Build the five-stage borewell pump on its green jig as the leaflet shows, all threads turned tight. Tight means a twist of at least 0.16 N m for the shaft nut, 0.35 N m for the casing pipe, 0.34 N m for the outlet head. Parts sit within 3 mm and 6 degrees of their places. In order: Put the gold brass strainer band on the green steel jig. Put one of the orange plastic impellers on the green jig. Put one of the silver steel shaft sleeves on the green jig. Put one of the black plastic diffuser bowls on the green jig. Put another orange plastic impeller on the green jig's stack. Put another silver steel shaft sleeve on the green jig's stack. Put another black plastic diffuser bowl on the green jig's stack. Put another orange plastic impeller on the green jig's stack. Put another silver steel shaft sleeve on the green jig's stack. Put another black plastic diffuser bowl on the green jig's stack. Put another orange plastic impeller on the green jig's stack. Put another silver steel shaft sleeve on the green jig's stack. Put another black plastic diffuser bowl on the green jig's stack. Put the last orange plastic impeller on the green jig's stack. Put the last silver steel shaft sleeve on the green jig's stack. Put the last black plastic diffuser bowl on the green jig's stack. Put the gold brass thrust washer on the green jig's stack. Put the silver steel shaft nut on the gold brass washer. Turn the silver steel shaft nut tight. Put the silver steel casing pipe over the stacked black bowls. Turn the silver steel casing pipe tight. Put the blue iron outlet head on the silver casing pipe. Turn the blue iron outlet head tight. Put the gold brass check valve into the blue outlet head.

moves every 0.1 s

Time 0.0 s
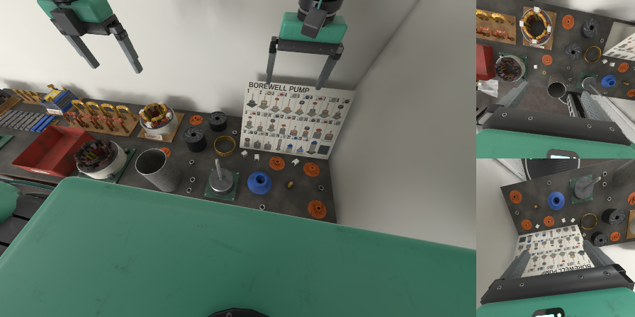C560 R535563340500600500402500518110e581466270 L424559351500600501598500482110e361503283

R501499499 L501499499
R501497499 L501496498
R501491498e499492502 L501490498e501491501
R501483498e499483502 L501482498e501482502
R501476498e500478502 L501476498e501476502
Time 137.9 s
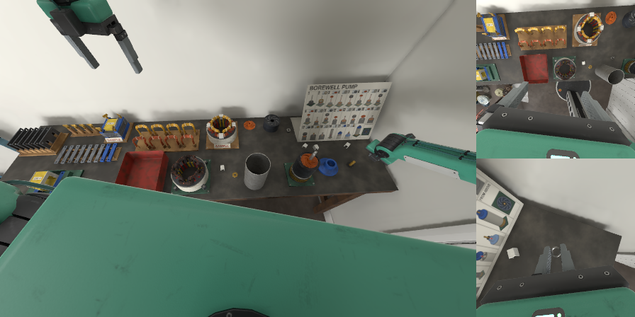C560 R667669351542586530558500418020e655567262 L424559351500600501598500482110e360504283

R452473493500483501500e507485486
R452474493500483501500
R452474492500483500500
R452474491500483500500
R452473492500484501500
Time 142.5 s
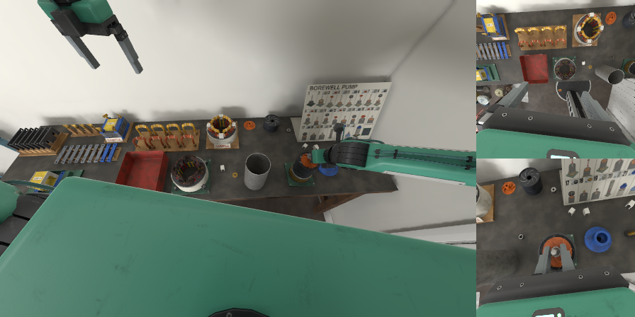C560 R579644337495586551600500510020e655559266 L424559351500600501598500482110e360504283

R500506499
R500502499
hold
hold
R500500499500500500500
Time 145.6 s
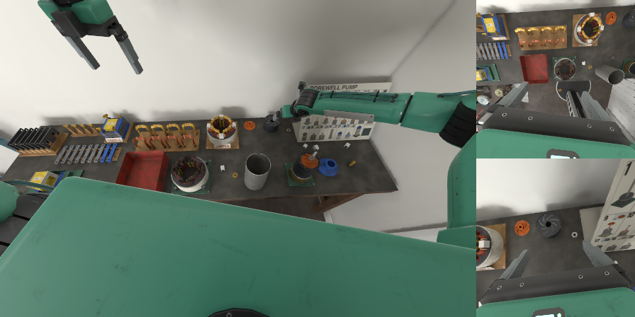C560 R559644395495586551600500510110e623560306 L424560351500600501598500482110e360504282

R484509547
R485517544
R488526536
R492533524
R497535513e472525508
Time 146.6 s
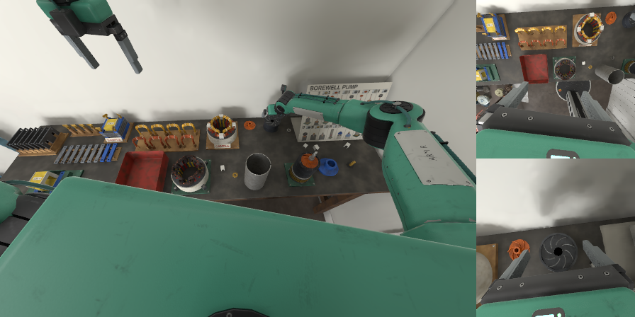C560 R551665418495586551600500510110e597577317 L424559351500600501598500482110e361504282

hold
hold
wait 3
R502499498
hold
hold
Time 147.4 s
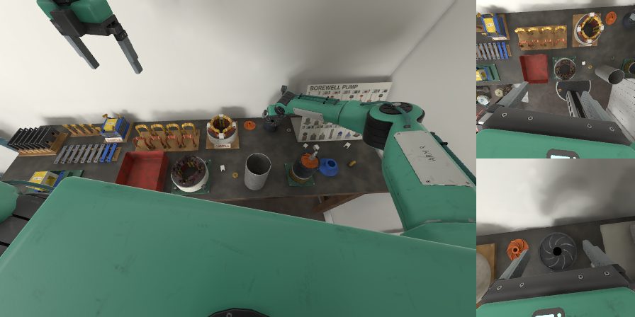C560 R552666418495586551600500510110e597577317 L424559351500600501598500482110e361504282

hold
R501509499
R502518499
R502521498
R502517499
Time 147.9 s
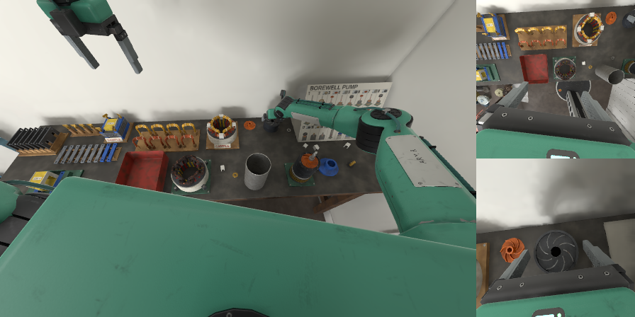C560 R552673418495586551600500510110e595582317 L424559351500600501598500482110e361504282

R500512499
R500506499
R500502498
R501500498
hold
R501499498500500500476
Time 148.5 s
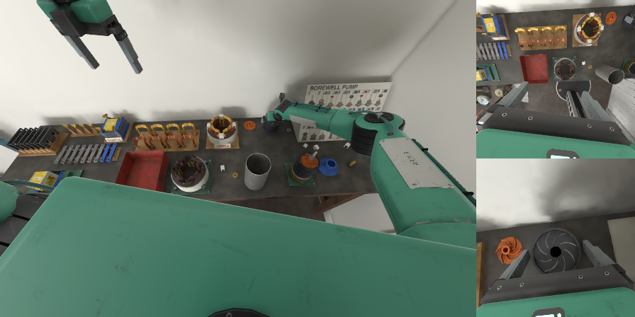C560 R552676418495586551600500510110e593585316 L424559351500600501598500482110e361504282

hold
hold
hold
hold
hold
R501486498
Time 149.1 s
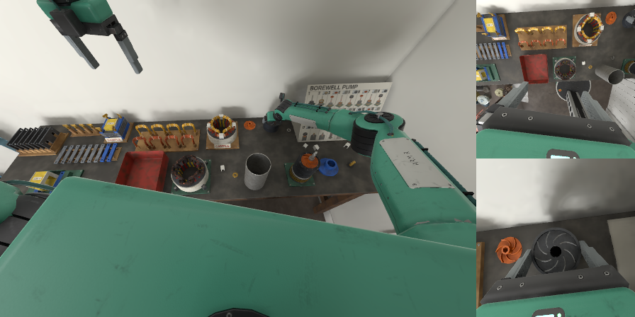C560 R552676417495586551600500510095e593585316 L424559351500600501598500482110e361504282

R502472497
R504459490500501500500e521471501
R506456481500502500500
R510457472500503500500
R513464464500503500500
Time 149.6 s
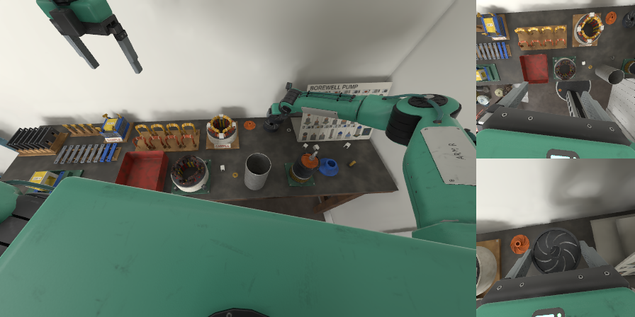C560 R555656409497586552600500506095e607570315 L424559351500600501598500482110e361504282

R515471458500503500500
R515475455500503500500
R516476454499503500500
R516477454499503501500e531483478
R516477453499503501500e532483475
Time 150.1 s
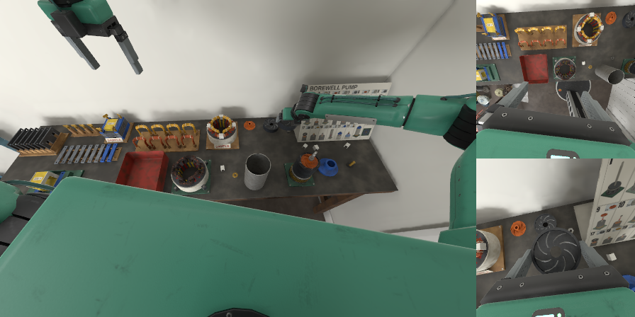C560 R563644386499586552600500501095e626560303 L424560351500600501598500482110e360504282

R516477453500503500500e529484475
R516479452
R515476454500503500500
R516478453499503500500
R516477453499503500500
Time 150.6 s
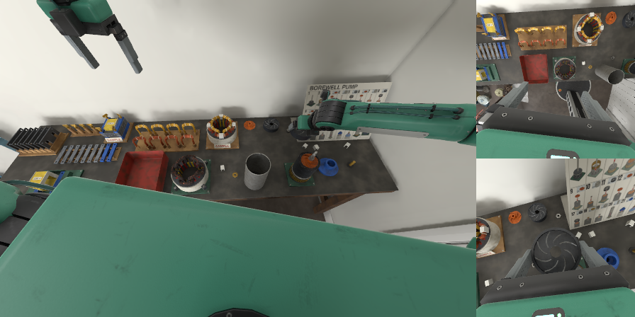C560 R570631362502586552600500496095e641552288 L424559351500600501598500482110e360504282

R516478454499503500500
R516478453500503500500
R515483456500503500500
R513489460
R510500469499502500500e512500478
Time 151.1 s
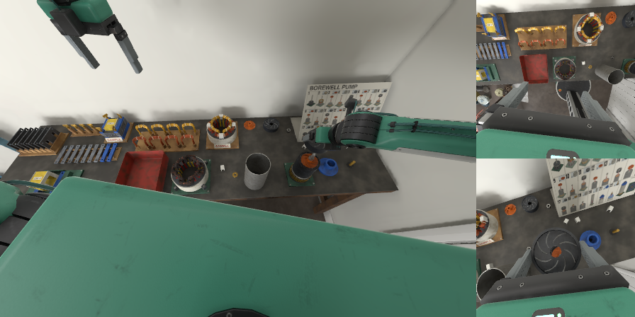C560 R578622341504585552600500492095e653549270 L424559351500600501598500482110e360504283

R507509479e506503488
R503512489
R501510496
hold
hold
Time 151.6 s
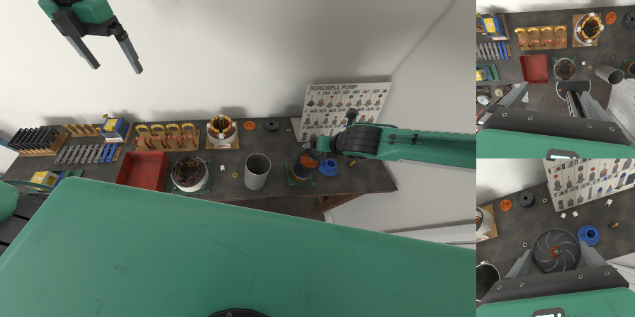C560 R579627337505586551600500491095e654551267 L424560351500600501598500482110e360504283

R500499498
hold
hold
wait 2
R499499500
hold
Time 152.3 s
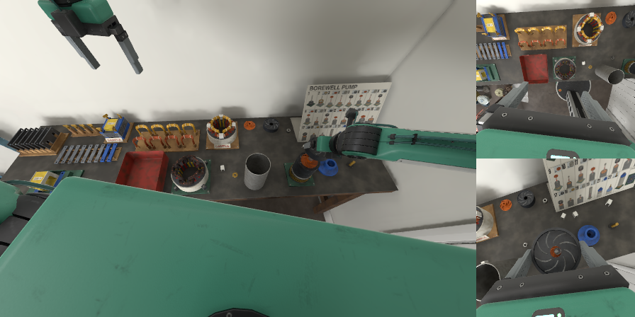C560 R579627337505586551600500491095e654551267 L424560351500600501598500482110e360504283

hold
hold
R500510499
R500521499
R500528499
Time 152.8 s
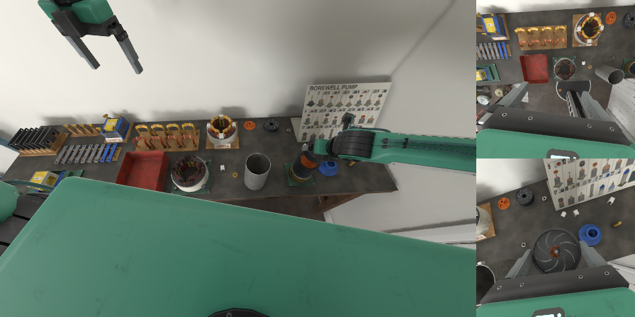C560 R579633337505586551600500491095e654553268 L424560351500600501598500482110e360504283

R500529499
R500527499
R500522498
R500516498
R500513498
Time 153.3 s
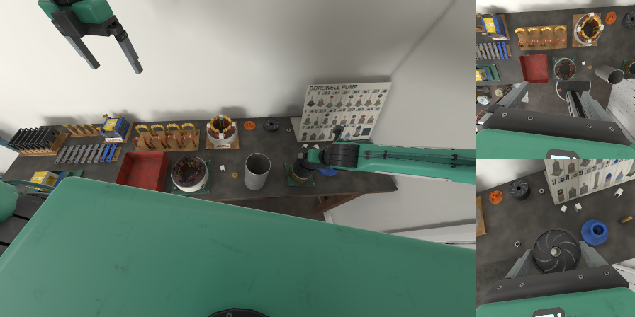C560 R579646337505586551600500491095e652560271 L424560351500600501598500482110e360504283

R500509499
R500505499
hold
R500500499
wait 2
R501500499500500500511
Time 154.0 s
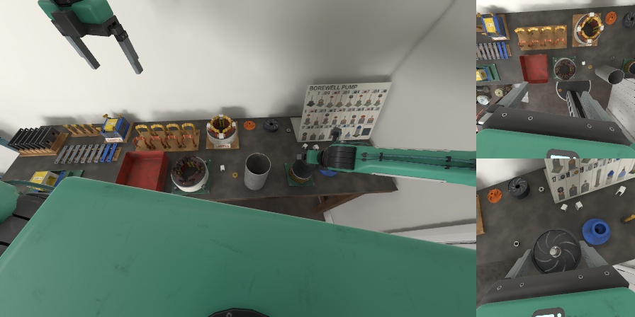C560 R579648337505586551600500491095e652562272 L424560351500600501598500482110e360504283

hold
hold
hold
R500492499
R500479499e501487499
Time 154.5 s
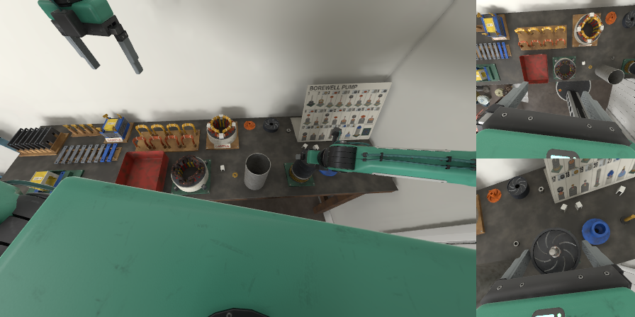C560 R579647337505586551600500491106e652561271 L424560351500600501598500482110e360504283

R499465500e503479497
R498454501500499500500
R493455509500498500500
R484464522500497500500
R476482532501498500500
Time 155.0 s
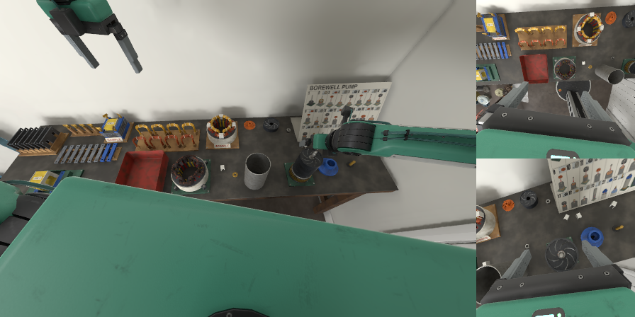C560 R576627342503586551600500493106e651550273 L424559351500600501598500482110e360504283

R472502539502498500500
R471516540503498500460
R471521539503498500460
R471522538504497500460
R471523538504497500464e468513535
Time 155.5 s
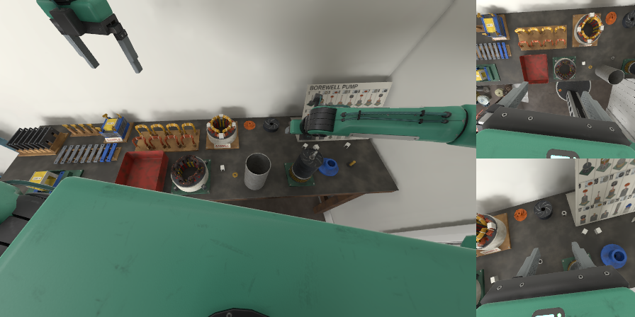C560 R560633363502584555600500497060e637554293 L424559351500600501598500482110e361504282

R472522538504497500500e465516533
R472522538503498500500e465517530
R472523538503498500500
R472523538504497500500
R472522538504497500500
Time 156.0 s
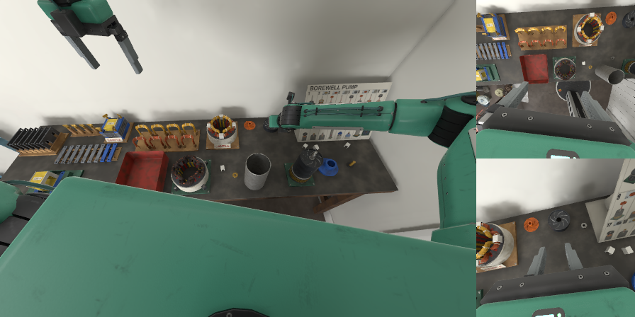C560 R546646384499581559600500501038e619563308 L424560351500600501598500482110e361504282

R472522539503498500500
R472522539503498501500
R472523539504497501500
R473523538504497500500
R473523538504497500500
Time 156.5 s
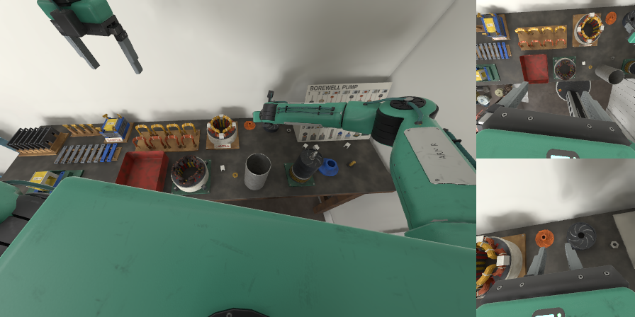C560 R530658405496578563600500506038e598574318 L424560351500600501598500482110e361504282

R474524536504498500500
R477526532503498500500
R483526523503498500500
R490525514
R496520507
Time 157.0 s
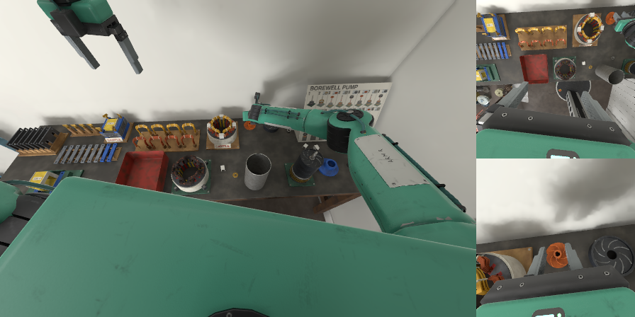C560 R519672420494575566600500509038e576587320 L424560351500600501598500482110e361504282

R500513502
R502507499
R501503498
hold
hold
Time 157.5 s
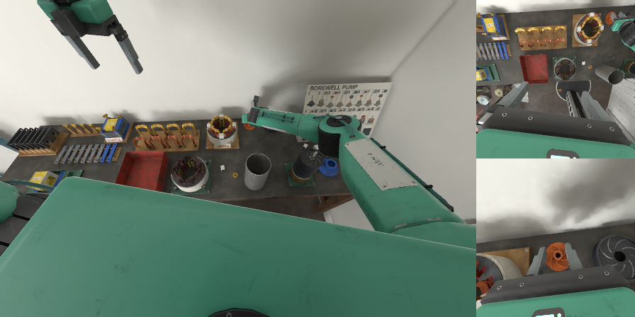C560 R519676421494575566600500509038e572590319 L424559351500600501598500482110e361504282

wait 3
R502498498
hold
hold
R501499498
hold
R501500498
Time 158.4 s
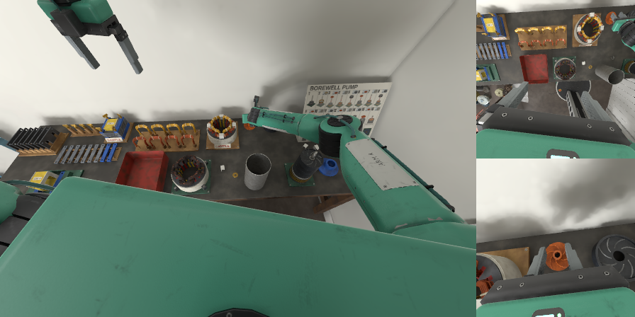C560 R519676421494575566600500509038e573590319 L424560351500600501598500482110e361504282

R500507498
R500514498
R500516498
R501513499
R501509498
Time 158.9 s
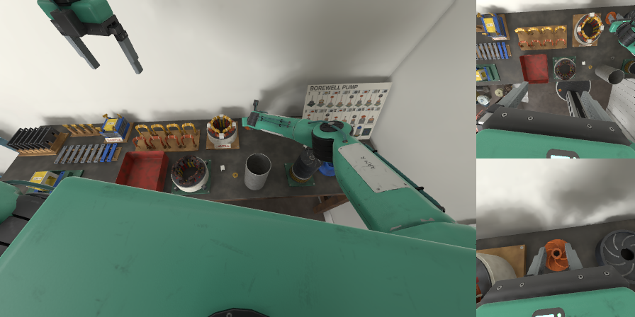C560 R519682421494575566600500509038e568594317 L424560351500600501598500482110e361504282

R501504498
R501501498
hold
hold
R501499498500500500471
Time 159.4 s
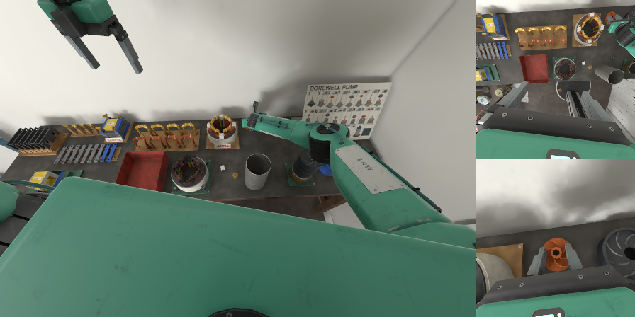C560 R519684421494575566600500509038e567596317 L424559351500600501598500482110e361504282

hold
hold
hold
hold
hold
R501485498
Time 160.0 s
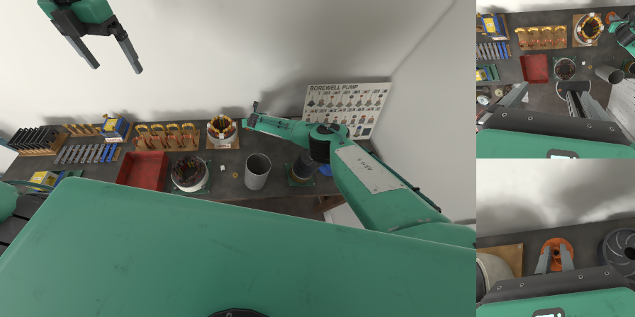C560 R519684421494575566600500509019e567596317 L424560351500600501598500482110e361504282

R503470496e519479508
R508457490e534468509
R513455481e543466505
R520457472
R525464465
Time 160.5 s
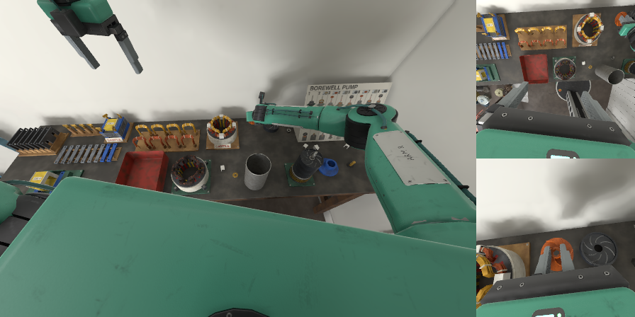C560 R525663412494574567600499509019e587580319 L424559351500600501598500482110e361504282

R528470461
R529474460
R530477459
R530477458
R530477458
